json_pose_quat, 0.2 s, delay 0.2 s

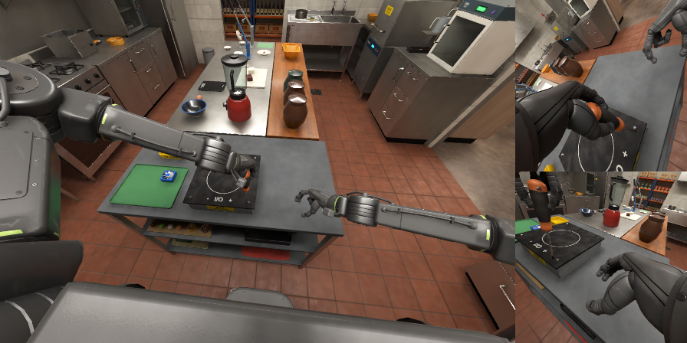R 418 -116 173, -13 51 -85, 97 25 1, 44, tips 12 11 104, 20 67 105, 5 68 105, -8 34 55, -18 33 50. L 458 78 257, -3 3 -100, -85 53 4, 24, tips 14 -20 104, 20 -56 106, 6 -58 105, -9 -36 47, -18 -35 43. Base. Head 6 51. Camera 129 8 721, 62 6 -78, 10 -99 0
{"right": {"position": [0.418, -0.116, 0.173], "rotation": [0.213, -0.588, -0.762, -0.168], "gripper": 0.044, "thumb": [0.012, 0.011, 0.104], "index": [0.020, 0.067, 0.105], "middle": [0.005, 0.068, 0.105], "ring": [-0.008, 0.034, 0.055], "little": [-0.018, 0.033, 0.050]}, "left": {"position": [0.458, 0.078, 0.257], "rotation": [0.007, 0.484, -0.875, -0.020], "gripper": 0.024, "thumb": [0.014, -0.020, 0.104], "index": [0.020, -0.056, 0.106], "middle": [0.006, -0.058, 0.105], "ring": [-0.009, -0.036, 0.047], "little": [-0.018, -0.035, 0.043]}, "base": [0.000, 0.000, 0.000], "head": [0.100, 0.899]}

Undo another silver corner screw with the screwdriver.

{"right": {"index": [0.020, 0.068, 0.105], "middle": [0.005, 0.067, 0.105]}, "left": {"position": [0.462, 0.079, 0.259], "rotation": [-0.001, 0.136, -0.991, -0.005], "gripper": 0.009, "thumb": [0.013, -0.039, 0.098], "index": [0.019, -0.048, 0.103], "middle": [0.005, -0.046, 0.101], "ring": [-0.009, -0.035, 0.047]}}
